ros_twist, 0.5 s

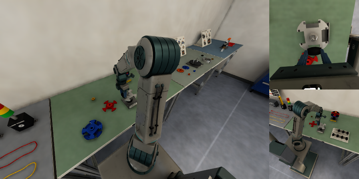R 438 -126 120, 1 0 -100, -100 0 -1, 43. Base. Camera -10 100 634, 58 -44 -69, -60 -80 0

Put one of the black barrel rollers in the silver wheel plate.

twist: {linear: {x: -0.002, y: 0.001, z: -0.016}, angular: {x: 0.00, y: 0.00, z: 0.00}}
gripper: {position: 0.030}
cmd_vel: {linear: {x: 0.000, y: 0.000}, angular: {z: 0.000}}
